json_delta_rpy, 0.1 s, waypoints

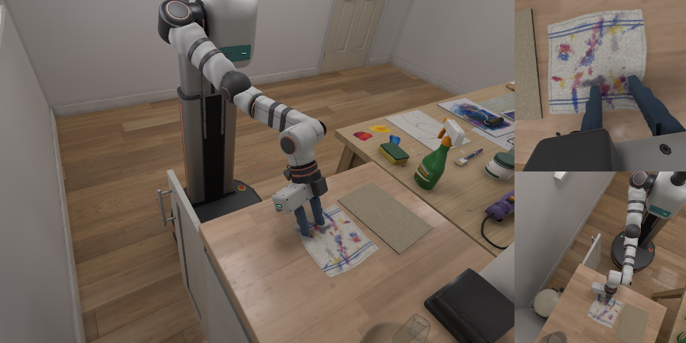R 669 -40 887, 53 12 -84, 22 -97 1, 42. Camera 970 -443 1437, -62 43 -66, 50 86 9

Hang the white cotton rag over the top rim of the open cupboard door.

{"arm": {"position": {"x": -1.3, "y": 0.6, "z": -7.4}, "rotation": {"roll": 0.1, "pitch": 0.9, "yaw": 0.0}}}
